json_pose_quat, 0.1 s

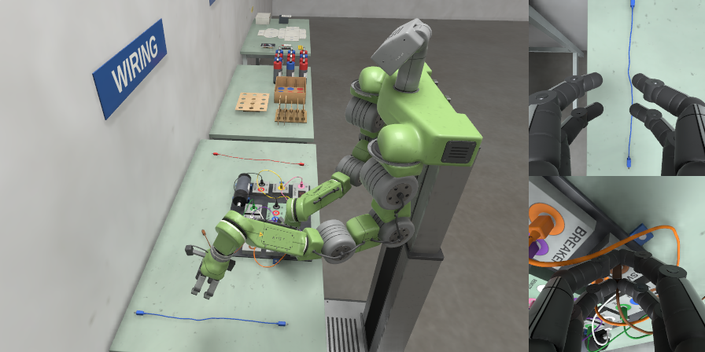R 357 -5 861, 22 -23 -95, 70 71 -1, 0, tips 18 -1 145, 18 7 146, -18 8 146, -18 -8 147. L 568 336 1042, 41 0 -91, 0 -100 0, 30, tips 18 23 147, 18 -23 147, -18 -23 147, -18 23 146. Base. Camera 335 996 1925, 7 -80 -59, -100 -8 0
{"right": {"position": [0.357, -0.005, 0.861], "rotation": [0.145, 0.374, 0.914, -0.066], "gripper": 0.000, "thumb": [0.018, -0.001, 0.145], "index": [0.018, 0.007, 0.146], "middle": [-0.018, 0.008, 0.146], "ring": [-0.018, -0.008, 0.147]}, "left": {"position": [0.568, 0.336, 1.042], "rotation": [0.001, -0.978, 0.002, -0.208], "gripper": 0.030, "thumb": [0.018, 0.023, 0.147], "index": [0.018, -0.023, 0.147], "middle": [-0.018, -0.023, 0.147], "ring": [-0.018, 0.023, 0.146]}, "base": [0.000, 0.000, 0.000]}

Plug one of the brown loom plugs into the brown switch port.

{"right": {"position": [0.357, -0.006, 0.857], "rotation": [0.138, 0.374, 0.914, -0.067], "thumb": [0.018, 0.034, 0.114], "index": [0.018, -0.044, 0.097], "middle": [-0.018, -0.043, 0.097], "ring": [-0.018, 0.043, 0.097]}, "left": {"position": [0.569, 0.336, 1.042]}}
